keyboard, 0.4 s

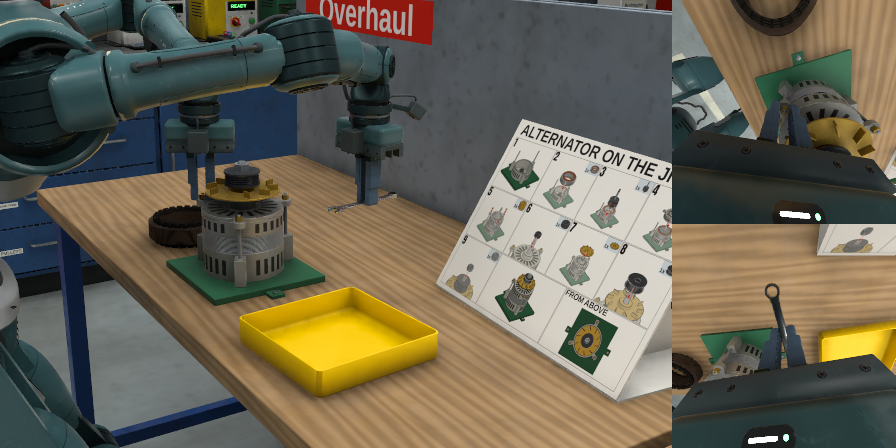R 53 399 1362, -1 100 0, 62 0 -78, 9. L -222 415 1432, -1 100 0, 100 1 5, 14. Base. Camera 547, 0 31 95, 100 -1 0

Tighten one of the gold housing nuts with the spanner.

R> x9 L> q46
